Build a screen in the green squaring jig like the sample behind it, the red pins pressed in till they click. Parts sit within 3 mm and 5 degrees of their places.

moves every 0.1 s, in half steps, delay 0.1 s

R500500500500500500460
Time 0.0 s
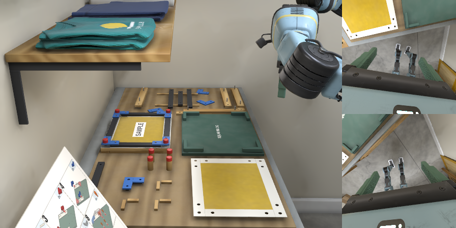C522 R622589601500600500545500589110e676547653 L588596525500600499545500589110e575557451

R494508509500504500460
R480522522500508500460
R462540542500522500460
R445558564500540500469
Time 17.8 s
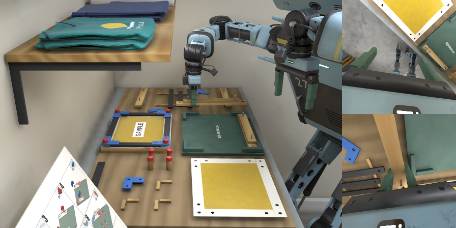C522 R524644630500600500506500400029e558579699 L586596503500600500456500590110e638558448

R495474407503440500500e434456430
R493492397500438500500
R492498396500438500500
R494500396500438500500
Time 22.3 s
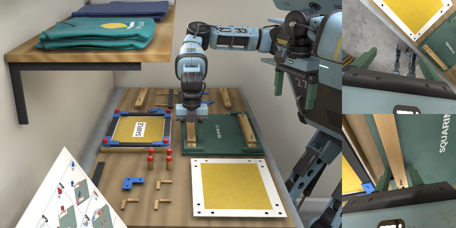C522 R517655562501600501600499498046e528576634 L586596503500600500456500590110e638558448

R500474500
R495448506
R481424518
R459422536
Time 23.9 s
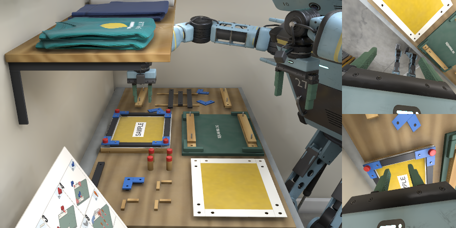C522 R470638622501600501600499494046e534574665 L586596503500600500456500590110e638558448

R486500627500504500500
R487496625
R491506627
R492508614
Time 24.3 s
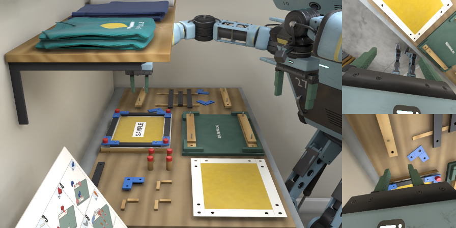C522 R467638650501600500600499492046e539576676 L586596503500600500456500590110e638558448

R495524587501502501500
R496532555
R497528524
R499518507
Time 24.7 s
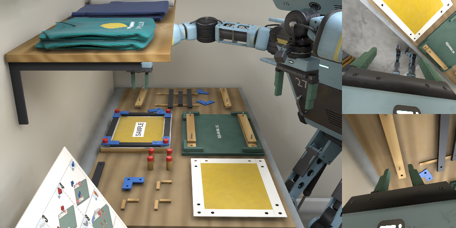C522 R466643666500600500600500491046e541579680 L586596503500600500456500590110e638558448

R500508500
hold
hold
R499518499500498500500
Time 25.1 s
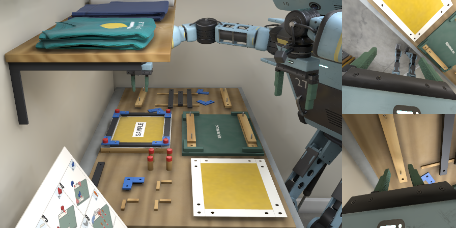C522 R466644667500600501600500491046e541579680 L586596503500600500456500590110e638558448

R497538497
R497552497500498500500
R499554499500498500500
R500544497
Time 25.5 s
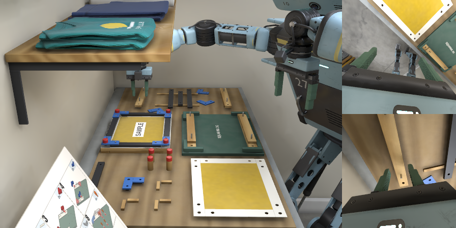C522 R466651666500600501600500493046e540582678 L586596503500600500456500590110e638558448

R499528499
R500512500
R500504500
hold
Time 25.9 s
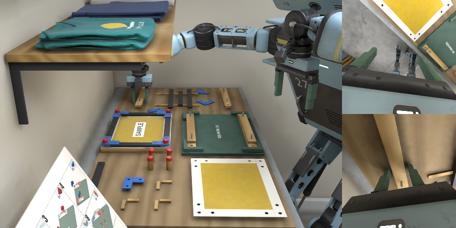C522 R466658666500600501600500493046e539585677 L586596503500600500456500590110e638558448

hold
R500500500500500500460
R500500500500500500460
R501500501500500500460
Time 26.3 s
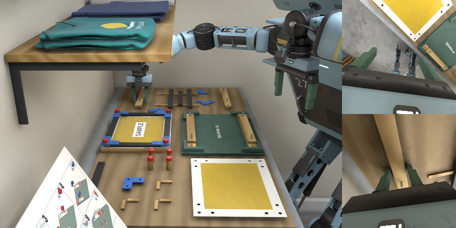C522 R466658666500600501600500493030e539585677 L586596503500600500456500590110e638558448

R500500500500500500470
R500496500
R500476500
R500448500
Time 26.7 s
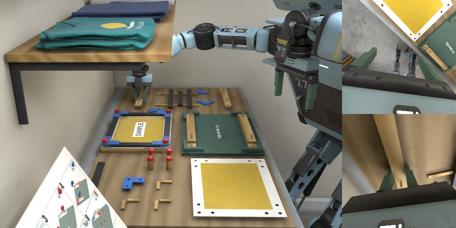C522 R466656666500600501600500493029e539584677 L586596503501600500456500590110e638558448

R505414497e512460516
R518394492e516452525
R543418479
R568456467
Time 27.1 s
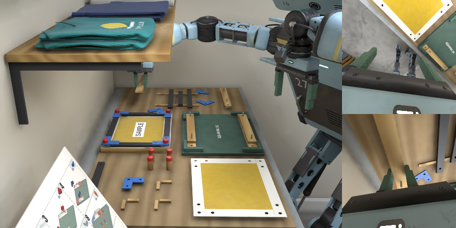C522 R468639665500600500600500493029e542577681 L586596503500600500456500590110e638558448

R584478457
R598490448
R610498437
R611502425
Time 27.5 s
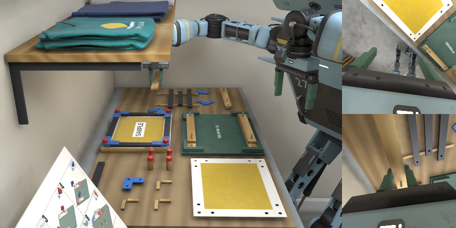C522 R491635653500600501600501493029e554577695 L586596503501600500456500590110e638558448

R603502412
R597502401
R589502395e479486478 Le500500500
R582502388e462478461
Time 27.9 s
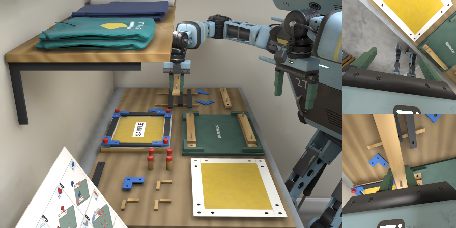C522 R511635632499600501600501493029e554577695 L586596503501600500456500590110e638558448

R577502384e452474446
R572504384
R565502392
R549502415
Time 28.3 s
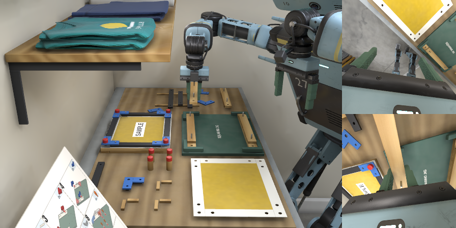C522 R525635610499600501600501493029e546573686 L586596503500600500456500590110e638558448

R531502444499498499500
R514500472
R504500493
hold
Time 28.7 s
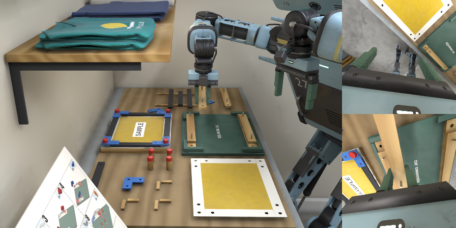C522 R530635600500600501600501494029e539571675 L586596503500600500456500590110e638558448

hold
B500500499
B501504491
B503509477
B505515462
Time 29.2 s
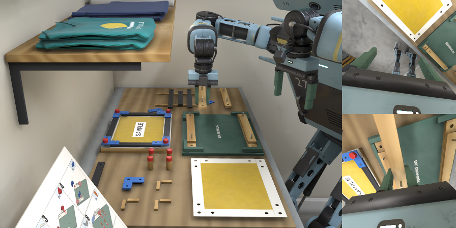C522 R530635601500600501600500493029e540571676 L586596503500600500456501590110e637558448

B506521450
B508525440
B509527432
B510528429
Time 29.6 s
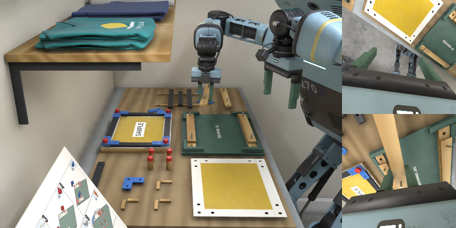C522 R535635610500600501598500479029e556571683 L576596505500600500470500595110e618558443

B510528429
B509527432
B508525439
B507521449
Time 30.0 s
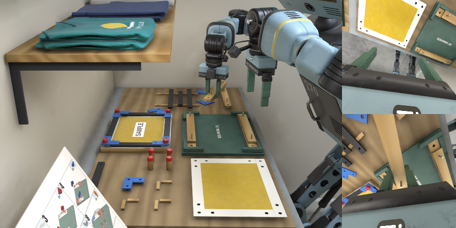C522 R544635622500600501591500458029e580571689 L561596511500600500491500600110e589558441

B505515461
B503509475
hold
hold
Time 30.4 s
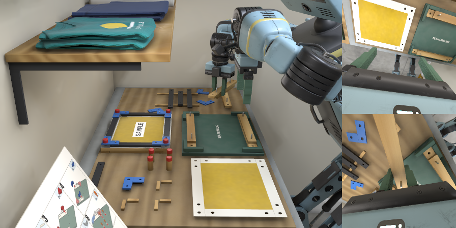C522 R551635628500600501585500447029e595571690 L553596516500600500504500600110e572558443

hold
hold
hold
R486502488498520500500
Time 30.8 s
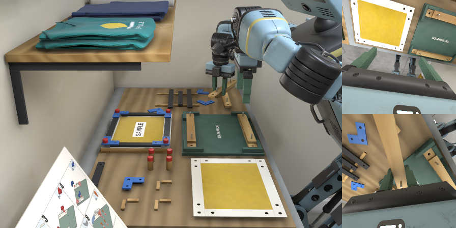C522 R551635628500600501585500447029e594571690 L554596516500600500503500600110e573558443

R475506477497540497500
R468508472495554497500
R464508469494562499500
R463510466494566499500e469498476
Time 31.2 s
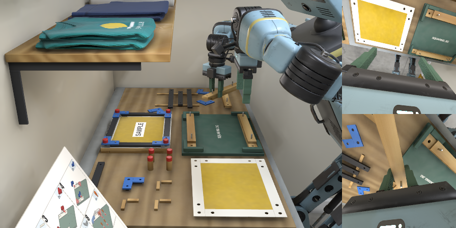C522 R545636623501600498564497423029e588571686 L554596516500600500503500600110e573558443

R465510467494566499500e471496477
R466516471494566501500e476502480
R467524474494564501500e479508483
R474534479494550501500e479514483
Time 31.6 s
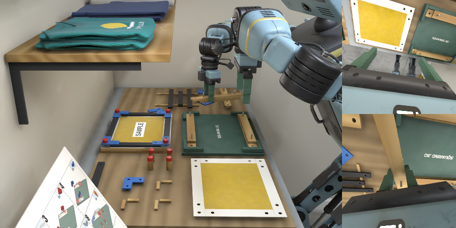C522 R538639617500600494525494403029e583571682 L554596516500600500503500600110e573558443

R481538483496534501500
R492534492498518501500
R497522497
R500512500
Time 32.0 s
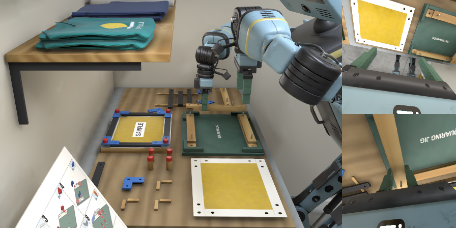C522 R534647614496600491497491400029e580575679 L554596516500600500503500600110e573558443

hold
R500500500
hold
R500500500
R502508500501500506500
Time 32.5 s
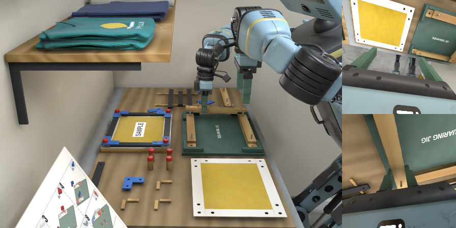C522 R534648614496600491497491400029e579575679 L554596516500600500503500600110e573558443

R504516501501500513500
R508512502500500510500
R510504500
R506506499500498498500
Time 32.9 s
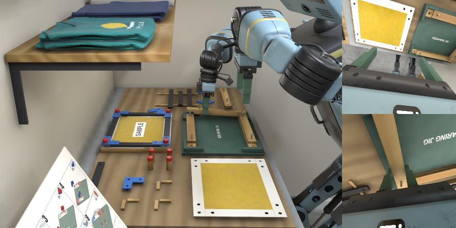C522 R535650614491599491498491400029e581576680 L554596516500600500503500600110e573558443

R504514499500498492500
R502516500501498488500
R500514502500498490500
R500508510
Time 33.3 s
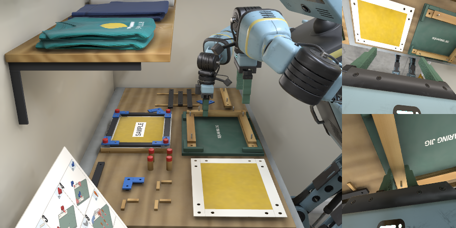C522 R535653614497600491498491400029e579577679 L554596516500600500503500600110e573558443

R500506518500498498500
R497506514506498499500
R496506507512498503500
R495506503515498508500
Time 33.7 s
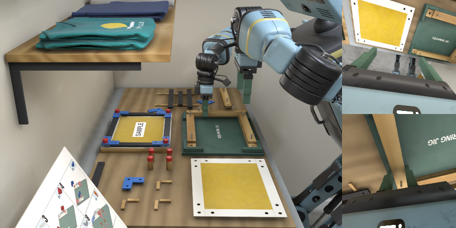C522 R535653615497600494497494400029e579578679 L554596515500600500503500600110e573558443

R498504500515500508500
R503502497511500505500e489488487
R509504496
R507508498500500498500
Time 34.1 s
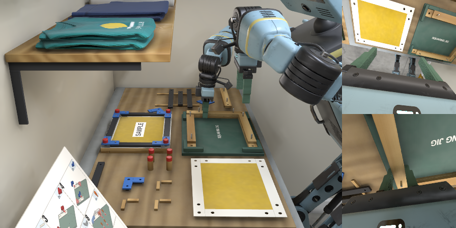C522 R535654615494600502497502400029e577576676 L554596516500600500503500600110e573558443

R507512498499500494500
R507508498
hold
hold
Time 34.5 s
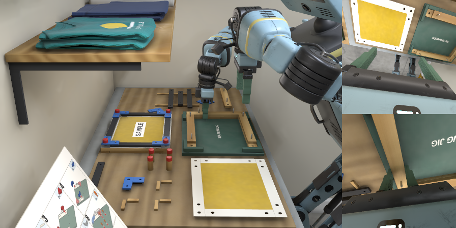C522 R535655615496600502497502400029e576576676 L554596516500600500503500600110e573558443

R500500500500500500500
hold
hold
hold
R500500500500500500517
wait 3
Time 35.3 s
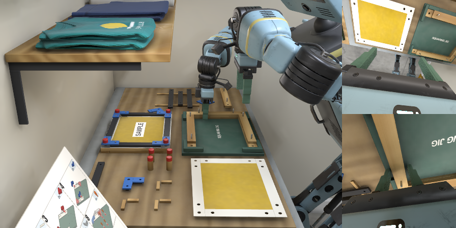C522 R535655615496600502497502400046e576576676 L554596516500600500503500600110e573558443

R500498500
R500484500
R502466500500498500500
R506440510500486498500
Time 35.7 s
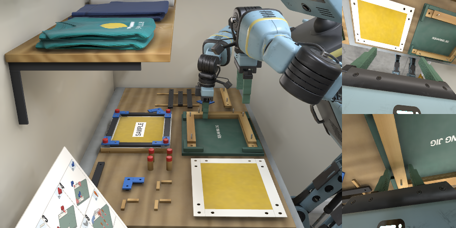C522 R535651615496600502498502400046e577575676 L554596516500600500503500600110e573558443

R511420521500470498500
R526432545500446500500
R544464574500424498500e574492561
R554488591501414496500e585504564
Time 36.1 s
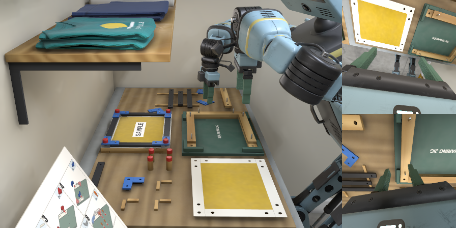C522 R539639622496600501528502404046e583571682 L554596516500600500503500600110e573558443

R556496594501412496500
R556500592501412496500
R556500592502412499500
R556502592502412499500
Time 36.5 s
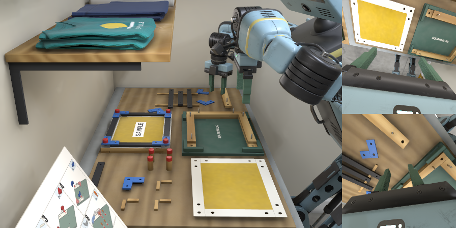C522 R553638645499600499586500448046e609575698 L554596516500600500503500600110e573558443

R555504589502414499500
R544516572502434499500
R531532551502460499500
R516534528502482499500
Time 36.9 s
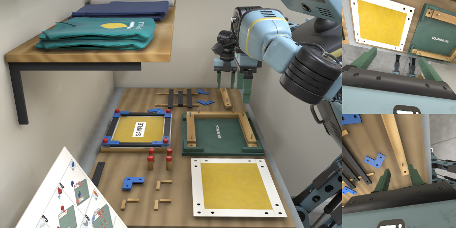C522 R563640660500600500600500492046e625580702 L554596516500600500503500600110e573558443

R505524512
R501512502500498500500
R500504500
hold
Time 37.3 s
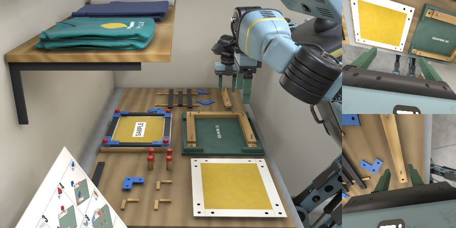C522 R564645662501600500600499497046e628582703 L554596516500600500503500600110e573558443

hold
R500518498
R500538498
R501550496500502500500
R499552496
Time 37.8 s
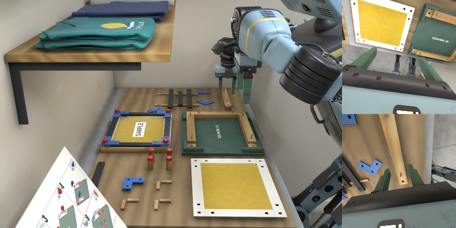C522 R564649662501600500600499497046e628583703 L554596516500600500503500600110e573558443

R499542496
R500528498
R500512500
hold
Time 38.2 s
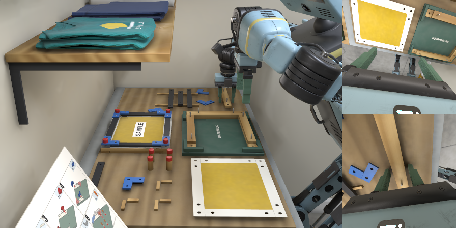C522 R564658661501600501600499496046e626584702 L554596516500600500503500600110e573558443

R500500500
hold
R500500498500500500460
R500500500500500500460
R500500500500500500463
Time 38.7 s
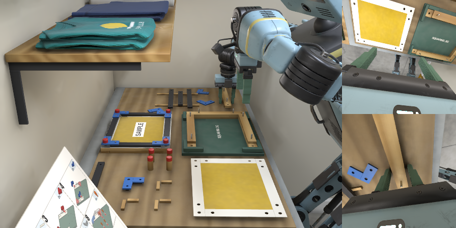C522 R564658661501600501600499496037e626584702 L554596516500600500503500600110e573558443

hold
R500496500 L498502500
R500480500 L492518492
R499456498 L481538483
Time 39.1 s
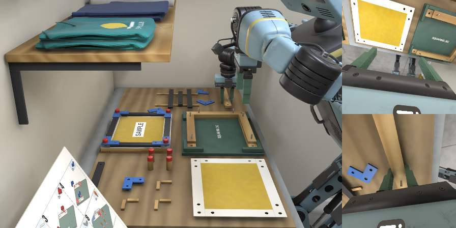C522 R564658661501600501600499496029e626584702 L554596516500600500504500600110e573558443

R499426487500492498500 L466566471
R499410471500482498500e488480499 L452588460
R495432433500468498500e450470492 L445598454
R492464397499456496500e414466481 L449596457
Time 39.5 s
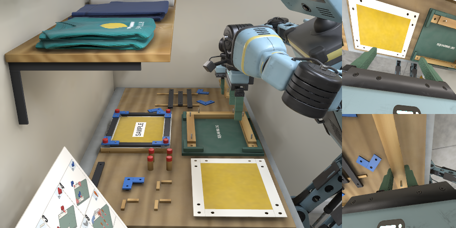C522 R564642657501600500600499506029e622579702 L545612509501600500504500600110e574569437

R492488379499452496500e391466466 L459578465
R493498375499450496500e384466454 L473550477
R493500375499450496500e381466440 L488522489
R493500375499452498500 L497506497
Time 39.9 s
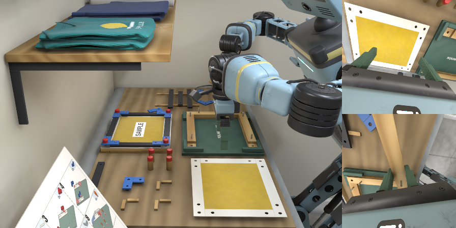C522 R562639634504600501593496537029e604574695 L538626503501600500504500600110e575574435

R491500374500452498500
R491502374500450498500
R493500375501450496500e402484392
R493500375501452496500e414488387
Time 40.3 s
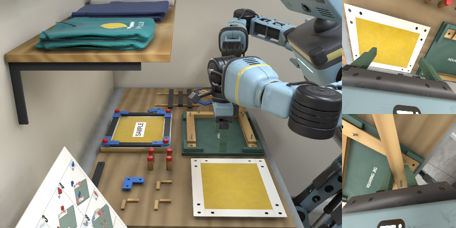C522 R560639603505600504569493572029e573568670 L537627502500600500504500600110e575575435

R491500376500452498500e426496379
R493500375500450498500e439502376
R491500374500450498500e451504371
R491500376500452498500e464506376
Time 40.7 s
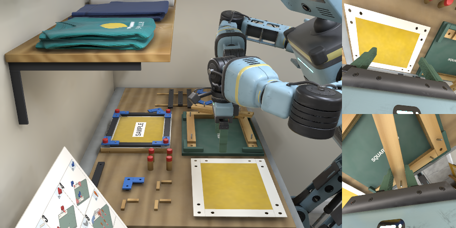C522 R558639579506600507542491590029e561568650 L537627502500600500504500600110e575575435

R491506383500454498500e476510379
R493516393500458500500
R495530425500474500500
R495538460500490502500
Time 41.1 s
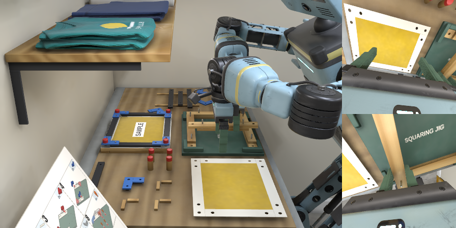C522 R556642551505599510505489599029e555572619 L537627502501600500504500600110e575575435

R495534486500498502500
R499522498
R500510500
hold
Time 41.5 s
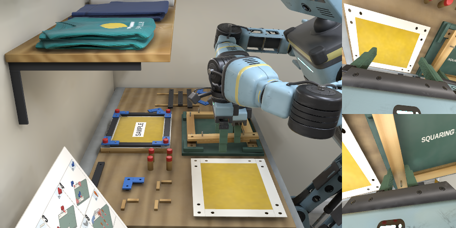C522 R555648548504599510503489599029e555575617 L537627502500600500504500600110e575575435

hold
hold
R500508502501500494500
R500514502501500488500
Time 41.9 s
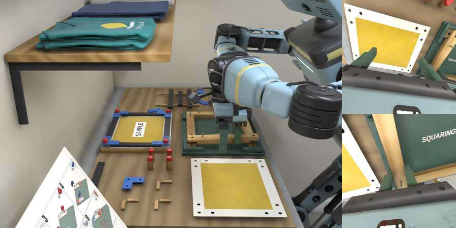C522 R555648548504599511503489599029e555575617 L537627502500600500504500600110e575575435

R496510501500500490500
R489504502
R494508501500498502500
R496514501500498508500
